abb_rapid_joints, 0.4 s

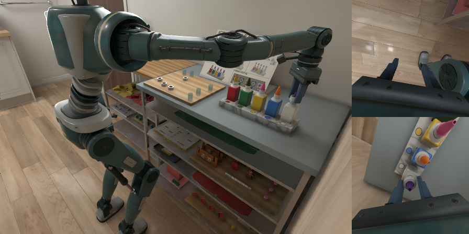R joints 89 61 -79 34 -99 96 -158, 474 -643 989, -1 0 -100, 76 66 -1, 35. L joints 27 40 -117 73 -162 28 -86, 144 290 462, -1 0 -100, -1 -100 0, 61. Torso joints 396. Base. Camera -311 -790 1309, 61 59 -53, 70 -71 1
T_ROB_R: MoveAbsJ [89.2,60.7,-79.3,34.4,-99.0,95.9,-157.8], vmax, fine, tool0;
T_ROB_R: g_MoveTo 35.1;
T_ROB_L: MoveAbsJ [26.5,40.0,-117.2,73.2,-161.9,27.6,-85.9], vmax, fine, tool0;
T_ROB_L: g_MoveTo 61.4;
Set_torso [395.9];
Set_base [0.0,0.0,0.0];

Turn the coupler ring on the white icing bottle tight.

T_ROB_R: g_MoveTo 23.1;
